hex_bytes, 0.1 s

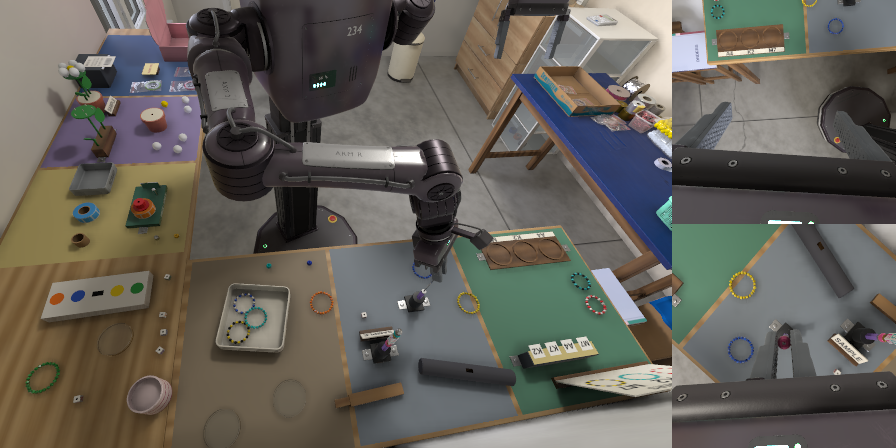R 273 595 293, 34 91 -23, -57 0 -82, 13. L 469 338 741, 7 90 -42, -100 8 -1, 110. Base. Camera 794, 7 82 56, 100 -8 0

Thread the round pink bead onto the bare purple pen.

7F680180F800800800FEF800800800800800800000800800800
